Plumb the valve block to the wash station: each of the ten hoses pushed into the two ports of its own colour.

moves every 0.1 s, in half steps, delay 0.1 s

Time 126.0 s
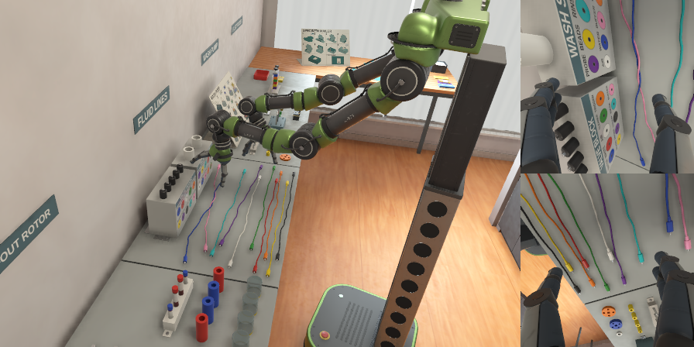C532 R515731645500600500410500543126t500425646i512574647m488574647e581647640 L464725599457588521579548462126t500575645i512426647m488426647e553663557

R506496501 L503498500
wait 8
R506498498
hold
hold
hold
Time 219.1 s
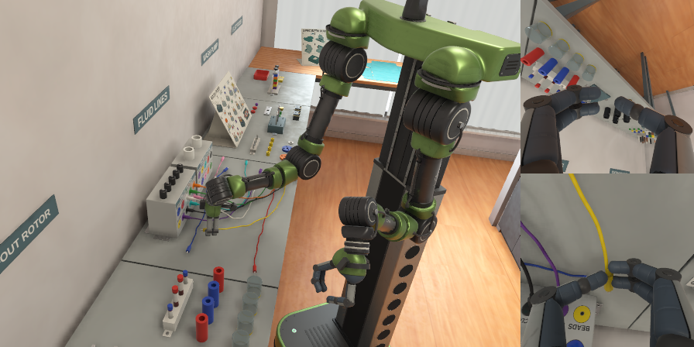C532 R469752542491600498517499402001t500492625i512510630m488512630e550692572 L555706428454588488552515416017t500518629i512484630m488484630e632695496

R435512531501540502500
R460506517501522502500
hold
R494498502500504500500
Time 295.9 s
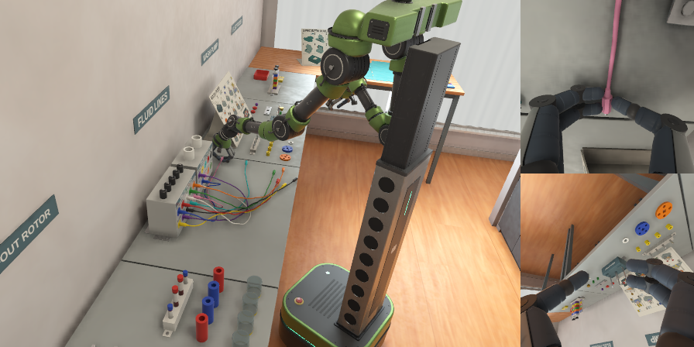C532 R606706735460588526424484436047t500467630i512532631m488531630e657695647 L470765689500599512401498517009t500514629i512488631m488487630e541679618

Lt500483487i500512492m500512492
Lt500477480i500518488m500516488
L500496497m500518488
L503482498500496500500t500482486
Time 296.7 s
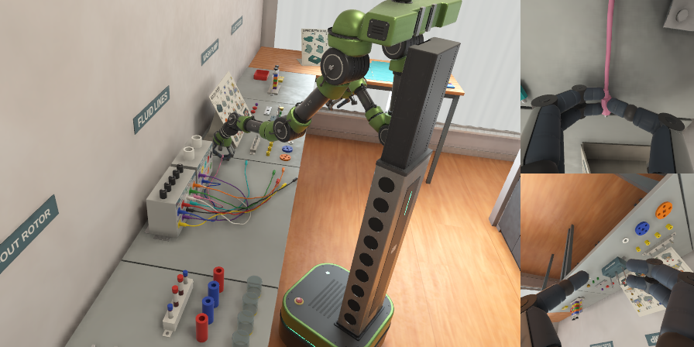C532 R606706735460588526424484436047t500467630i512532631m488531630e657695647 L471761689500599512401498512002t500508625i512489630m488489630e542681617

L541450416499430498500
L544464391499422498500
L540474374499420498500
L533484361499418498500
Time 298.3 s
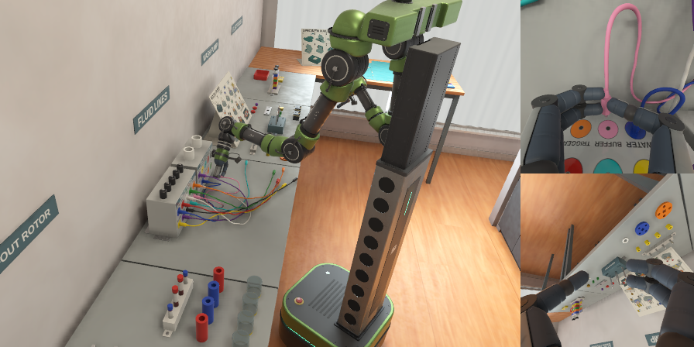C532 R606706735460588526424484436047t500467630i512532631m488531630e657695647 L471754633491600502477500403002t500508625i512489630m488489630e549690597

hold
L502498499
hold
hold
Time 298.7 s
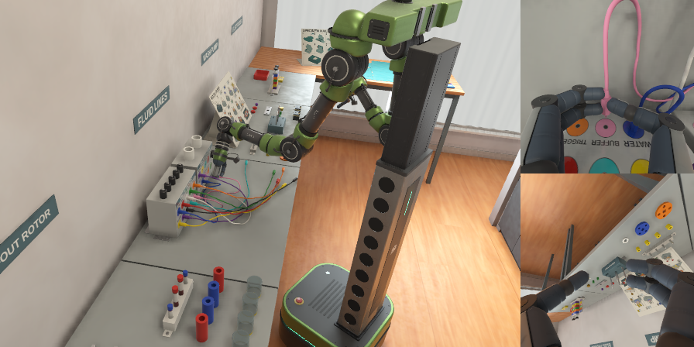C532 R606706735460588526424484436047t500467630i512532631m488531630e657695647 L470754632491600502479500402002t500508625i512489630m488489630e548690598

hold
hold
L503498500
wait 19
L486500498
L472500500
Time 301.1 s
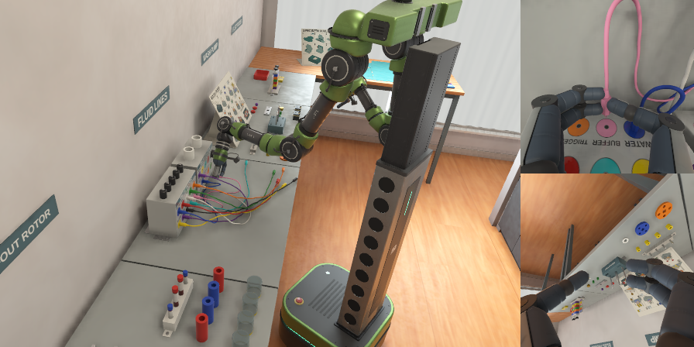C532 R606706735460588526424484436047t500467630i512532631m488531630e657695647 L470754633491600502479500402002t500508625i512489630m488489630e548690598

L464500500
L466500502
L470498504
L474498503
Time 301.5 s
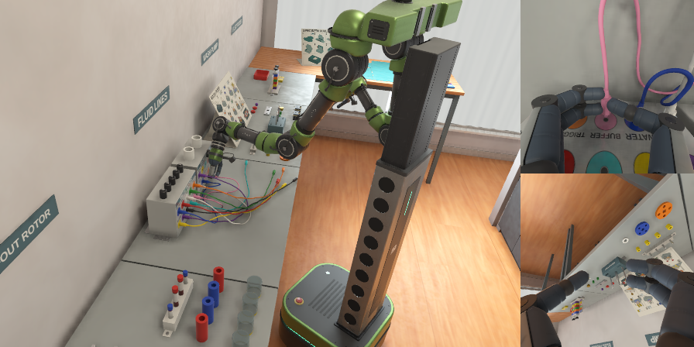C532 R606706735460588526424484436047t500467630i512532631m488531630e657695647 L465755633491600502479500402002t500508625i512489630m488489630e544688600

L473496504499498498500
L470498504499498496500
L464496506499498496500
L459494507499498496500
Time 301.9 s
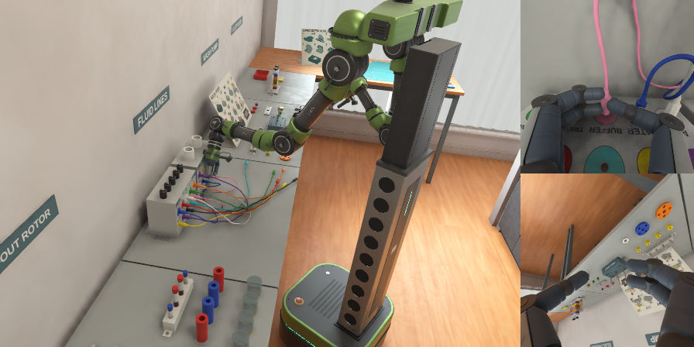C532 R606706735460588526424484436047t500467630i512532631m488531630e657695647 L462755633493600501480500402002t500508625i512489630m488488630e540686602

L461494506
L467494503
L481496502501500502500
L493496501501500502500
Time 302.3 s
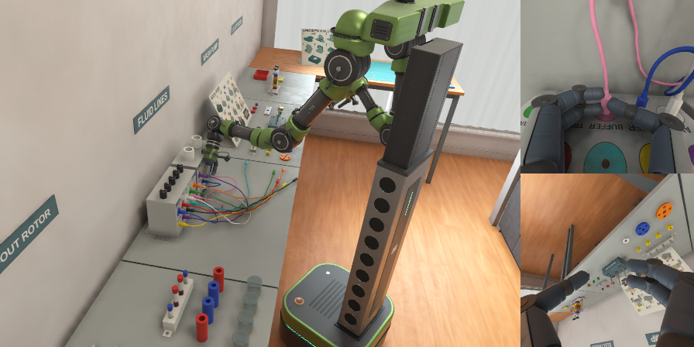C532 R607706735460588526424484436047t500467630i512532631m488531630e657695647 L461755634493600501480499402002t500508625i512489630m488489630e537684603

L502496499501500502500
L508496497501502502500
L508496497
hold
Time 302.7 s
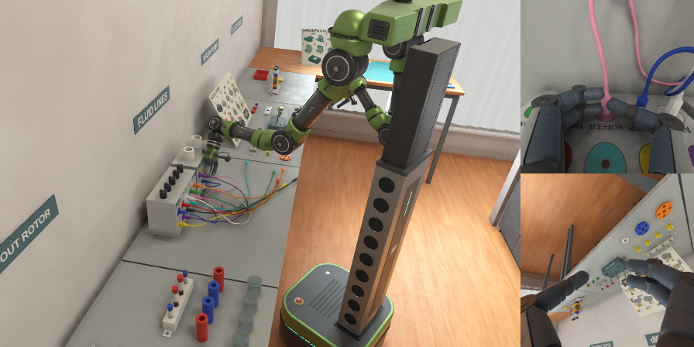C532 R606706735460588526424484436047t500467630i512532631m488531630e657695647 L461755634492600501480499402002t500508625i512489630m488489630e539686602

hold
hold
hold
hold
L502498499
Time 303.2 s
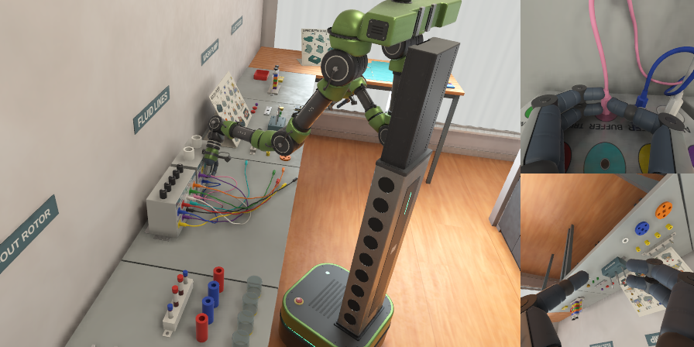C532 R606706735460588526424484436047t500467630i512532631m488531630e657695647 L461755634492600501479500402002t500508625i512489630m488489630e540686602

hold
hold
hold
L502498499
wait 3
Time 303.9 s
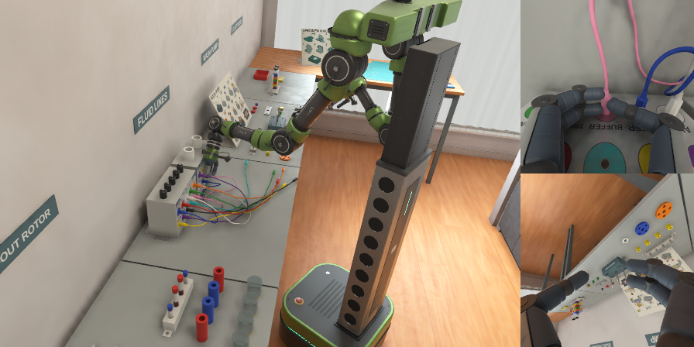C532 R606706735460588526424484436047t500467630i512532631m488531630e658695647 L461755634492600501479500402002t500508625i512489630m488489630e540686602

Li500518488
Lt500485490i500516490m500516490
Lt500495497i500507495m500507495
Lt500506503i500497499m500498499
Lt500509504i500495500m500495500
Lt500510505i500494500m500495500
Lt500508504i500495501m500495501
Lt500502501i500498500m500498500
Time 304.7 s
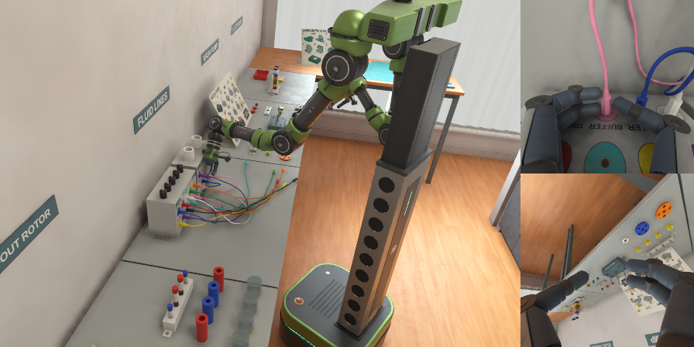C532 R606706735460588526424484436047t500467630i512532631m488531630e657695647 L461755634492600501479500402016t500517629i512484630m488484630e540686602

hold
L506488498i500501500m500501500
L515472496501502502500
L527462496501512502500
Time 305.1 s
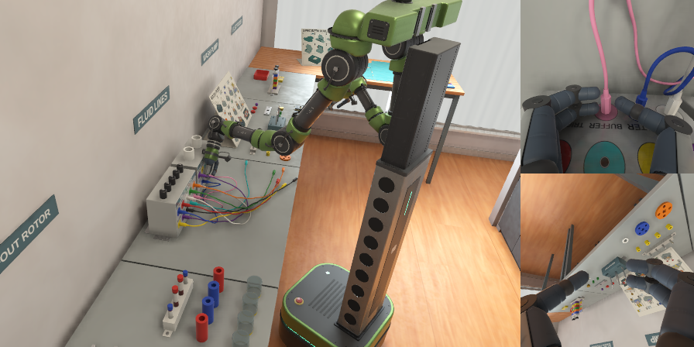C532 R606706735460588526424484436047t500467630i512532631m488531630e657695647 L461754633492600501479500402018t500518630i512483630m488483630e540686602

L543462494501526502500
L566468496500544500500
L591478499498562501500
L613488504498574501500
